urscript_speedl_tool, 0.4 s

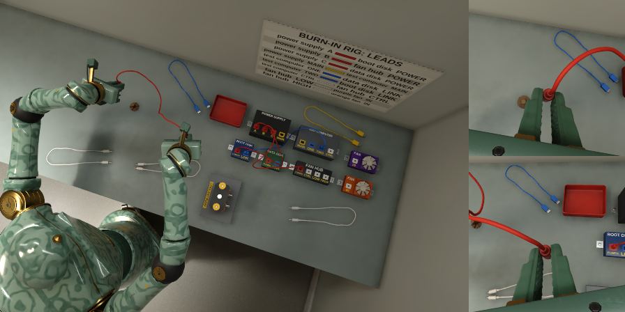R -148 967 244, 1 81 58, 100 0 -2, 11. L -393 996 437, 22 82 52, 92 0 -40, 11. Base. Camera 1272, 1 98 19, 100 -1 0

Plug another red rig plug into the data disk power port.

speedl(in_tool([0.000, 0.000, 0.000, 0.00, 0.00, 0.00]), a=5) # right
rq_move(255) # right
speedl(in_tool([0.000, 0.000, 0.000, 0.00, 0.00, 0.00]), a=5) # left
rq_move(255) # left
set_base([0.050, -0.078, 0.004])
